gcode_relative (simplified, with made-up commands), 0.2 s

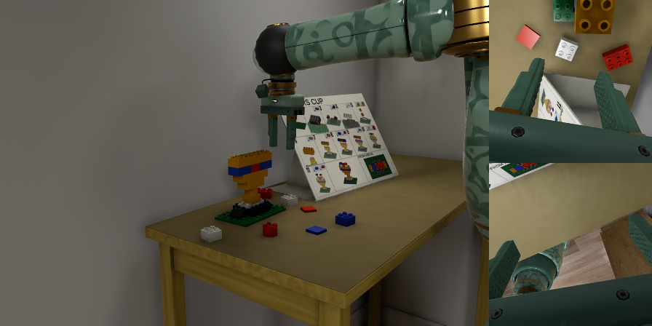R 543 -361 1188, 0 0 -100, 0 -100 0, 110. L 578 160 964, 0 2 -100, 100 5 0, 51. Base. Camera -269 876 1134, 80 -57 -19, -58 -81 -2

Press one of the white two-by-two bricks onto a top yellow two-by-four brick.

T2 G91 G1 X0.9 Y-10.0 Z-15.5 A0.0 B-0.1 C-1.5 S51.3
